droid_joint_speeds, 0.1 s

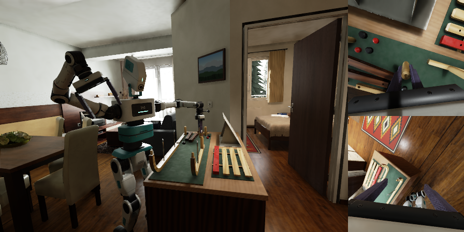R joints -5 115 33 80 -50 101 -128, 408 -435 445, 26 32 -91, -60 -68 -41, 128. L joints 86 90 -87 103 -91 89 -118, 366 509 129, 0 2 -100, 76 -65 -1, 24. Torso joints 388. Base. Camera 1139 -813 504, -63 76 -14, 77 63 -5

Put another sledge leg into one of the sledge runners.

[-0.01, 0.00, 0.00, 0.00, 0.00, 0.00, 0.00, 0.00, 0.03, -0.28, 0.18, 0.46, 0.10, 0.22, 0.59, 1.00, 0.000, 0.000, 0.000, 0.00]
